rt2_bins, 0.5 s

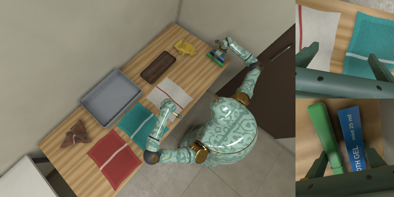R 503 -569 14, -1 0 -100, -7 -100 0, 74. L 472 189 162, 0 0 -100, 0 100 0, 110. Base. Camera 379 428 1180, 25 -22 -94, -72 -70 -2

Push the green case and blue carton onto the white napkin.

0 128 128 128 127 127 128 97 128 128 128 128 128 128 0 128 128 128
